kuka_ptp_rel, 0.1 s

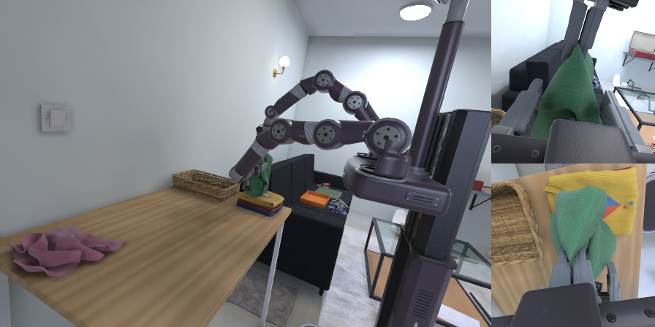R joints 2 41 7 85 1 41 88, 568 -185 278, 9 0 -100, -100 0 -9, 7. L joints -13 96 -13 63 -78 -86 33, 563 -132 240, -1 -100 8, -100 1 1, 73. Torso joints 821. Base. Camera 181 969 463, 37 -91 -19, -91 -40 14

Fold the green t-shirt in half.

R: GRIP(5.4)
L: GRIP(69.0)
